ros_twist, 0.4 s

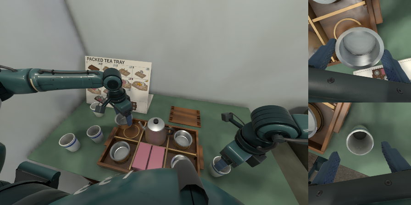R 305 -189 123, 0 0 -100, 67 -74 0, 77. L 400 238 113, 0 1 -100, 50 86 0, 83. Base. Camera 110 19 526, 71 17 -69, 24 -97 0

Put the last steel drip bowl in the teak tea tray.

right_twist: {linear: {x: 0.000, y: 0.000, z: 0.000}, angular: {x: 0.00, y: 0.00, z: 0.00}}
right_gripper: {position: 0.077}
left_twist: {linear: {x: -0.010, y: -0.034, z: -0.045}, angular: {x: -0.01, y: 0.00, z: 0.01}}
left_gripper: {position: 0.078}
cmd_vel: {linear: {x: 0.000, y: 0.000}, angular: {z: 0.000}}
